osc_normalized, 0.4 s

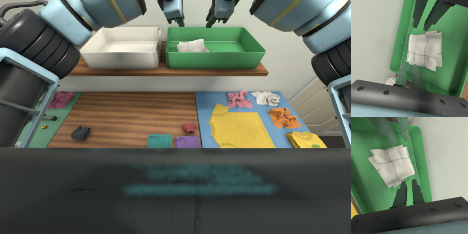R 627 -125 1286, 65 12 -75, 76 0 65, 14. L 628 -21 1289, 63 -29 -72, -75 -1 -66, 14. Base. Head 0 54. Camera 83 0 1432, 58 0 -81, 0 -100 0

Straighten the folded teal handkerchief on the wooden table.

[-0.053, -0.006, 0.006, 0.000, 0.009, -0.001, 0.75, -0.049, 0.009, 0.009, 0.001, 0.021, 0.001, 0.75, 0.000, 0.000, 0.000, 0.000, 0.000]
